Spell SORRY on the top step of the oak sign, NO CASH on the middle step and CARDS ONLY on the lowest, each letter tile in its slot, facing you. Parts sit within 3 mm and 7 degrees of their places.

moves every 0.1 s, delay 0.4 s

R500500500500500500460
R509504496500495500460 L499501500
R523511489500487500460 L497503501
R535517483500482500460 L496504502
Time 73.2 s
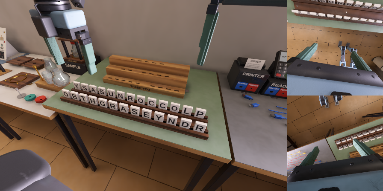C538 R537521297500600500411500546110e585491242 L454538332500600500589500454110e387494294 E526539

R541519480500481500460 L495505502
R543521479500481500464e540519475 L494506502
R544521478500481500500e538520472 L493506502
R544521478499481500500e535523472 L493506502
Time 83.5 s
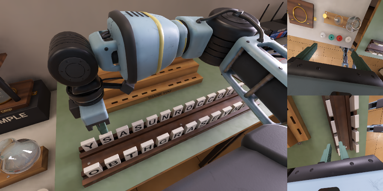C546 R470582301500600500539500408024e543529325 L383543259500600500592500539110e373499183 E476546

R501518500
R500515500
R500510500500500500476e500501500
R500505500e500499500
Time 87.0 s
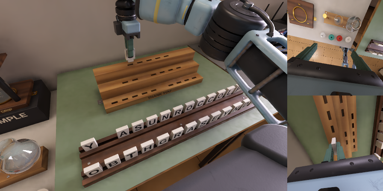C546 R486564373499600500538500408011e545524325 L383543259500600500592500539110e373499183 E476546

R498506498
R499509499
R499510500
R500512500
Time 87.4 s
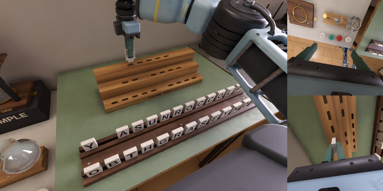C546 R486564373499600500538501408011e545524325 L383543259500600500592500539110e373499183 E476546

R500511500
R500507500
hold
hold
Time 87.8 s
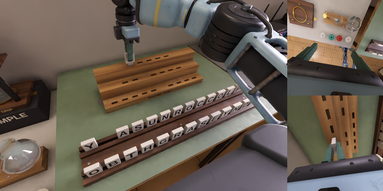C546 R486569372499600500538501408011e546526325 L383543259500600500592500539110e373499183 E476546

R500501500500500500513
hold
hold
hold
hold
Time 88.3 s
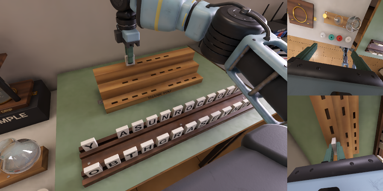C546 R486570372499600500538501408011e546527325 L383543259500600500592500539110e373499183 E476546

hold
R500484500
R503469498
R515468488
R529479478
R538492473e555496503
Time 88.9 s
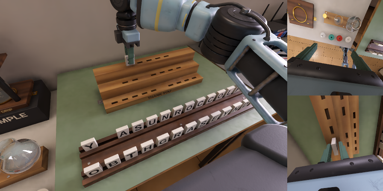C546 R486570372499600500538500408024e546526325 L383543259500600500592500539110e373499183 E476546

R541504471e558502500
R541512470e554507498
R540515470e550509495
R539518470e548511492
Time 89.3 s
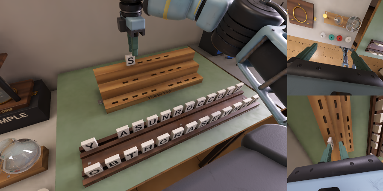C546 R494558366499600501538501408024e561522326 L383543259500600500592500539110e373500183 E476546

R539521470e546511489
R538522471
R538524472
R537525473499500499500
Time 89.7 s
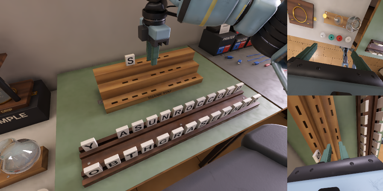C546 R511563353499600501538502408024e584525323 L383543259500600500592500539110e373499183 E476546

R535526473
R531525476
R525523481499500500500
R516519488
